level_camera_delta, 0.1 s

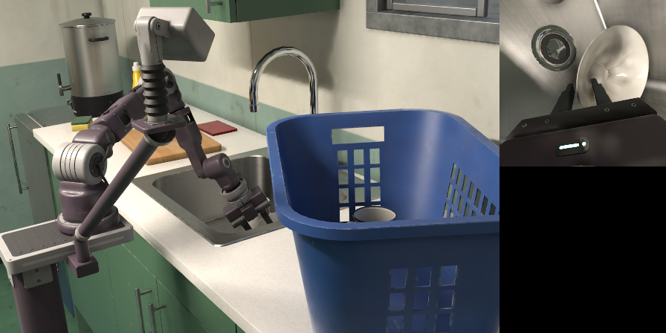R 9 749 1542, 46 88 9, 87 -47 16, 40. Camera 793, -2 33 94, 100 6 0

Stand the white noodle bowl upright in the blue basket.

R500500500500500500460
